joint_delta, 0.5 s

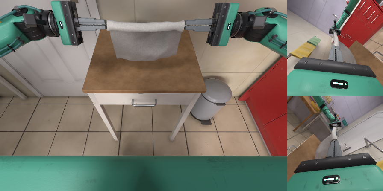R joints 73 63 -71 112 -13 43 33, 533 -134 1058, 1 100 0, 39 0 92, 3. L joints 74 62 -71 112 -13 42 34, 526 123 1063, -1 -100 0, -40 1 -92, 2. Torso joints 509. Base. Head 0 56. Camera 126 0 1288, 56 0 -83, 0 -100 0

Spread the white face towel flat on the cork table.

R450484557486461514313498 L450484557486459513314498 B500500500 E500500
